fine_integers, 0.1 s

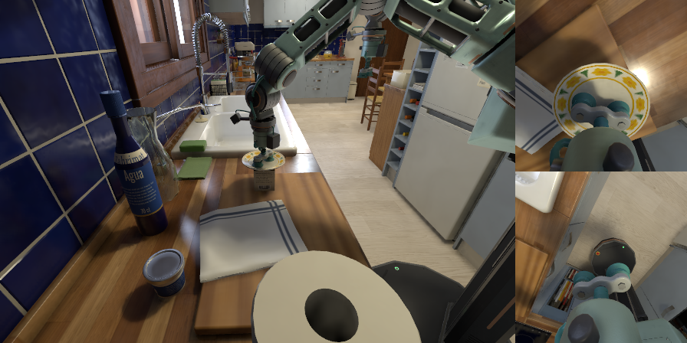R 457 39 287, 0 0 -100, 0 -100 0, 40. L 538 463 94, 0 0 -100, 0 -100 0, 40. Camera 135 896 410, 61 -62 -50, -72 -69 -2
45671,3909,28694,-31412,2,12,4000,53837,46266,9350,31386,37,40,4000

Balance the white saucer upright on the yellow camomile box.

45698,3928,28689,-31412,2,13,4000,53761,46777,11121,31371,18,29,4000
